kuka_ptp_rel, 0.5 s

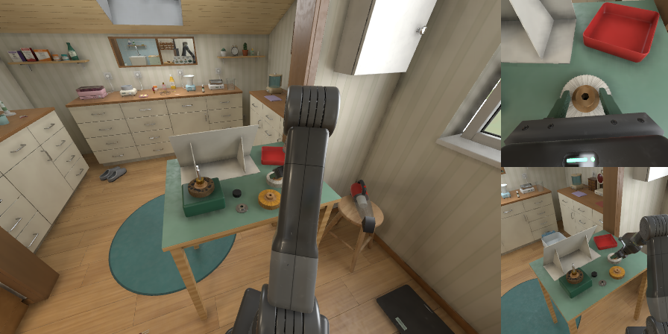R joints -8 42 81 53 31 103, 665 140 44, 49 48 -73, 71 -71 0, 56. Torso joints 394. Base. Camera -84 29 613, 78 26 -57, 32 -95 0

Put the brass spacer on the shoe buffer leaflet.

PTP_REL {A1 -3.07, A2 -8.53, A3 4.76, A4 -3.85, A5 3.95, A6 3.16}
